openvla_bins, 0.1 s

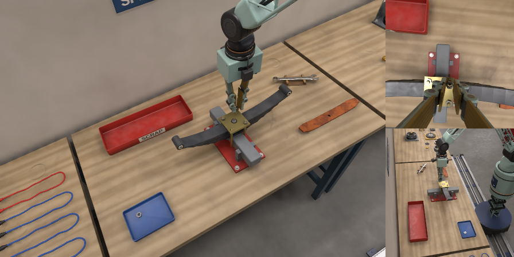R 163 -89 1016, 9 60 79, 91 -37 17, 18. Base. Camera 960, -9 -60 -79

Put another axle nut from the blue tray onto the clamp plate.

128 129 131 128 128 128 1 128 128 128
